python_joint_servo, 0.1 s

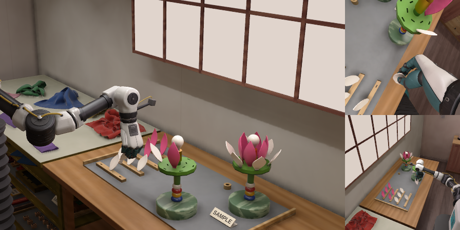R joints 18 64 86 57 -106 98, 388 -585 173, 11 50 -86, -20 -83 -51, 0, tips 15 37 124, 23 51 125, 7 51 125, -10 41 61, -22 40 55. Torso joints 368. Base. Camera -727 -1859 915, 68 65 -33, 69 -72 1
arm.servo_j([0.306, 1.120, 1.497, 0.990, -1.848, 1.703])
arm.gripper.move(0.000)
arm.move_thumb(0.015, 0.037, 0.124)
arm.move_index(0.023, 0.051, 0.125)
arm.move_middle(0.007, 0.051, 0.125)
arm.move_ring(-0.010, 0.041, 0.061)
arm.move_little(-0.022, 0.040, 0.055)
torso.move(0.368)
base.move(0.000, 0.000, 0.000)

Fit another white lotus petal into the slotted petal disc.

arm.servo_j([0.324, 1.176, 1.387, 0.963, -1.878, 1.897])
arm.move_thumb(0.015, 0.042, 0.123)
arm.move_index(0.023, 0.049, 0.124)
arm.move_middle(0.006, 0.048, 0.124)
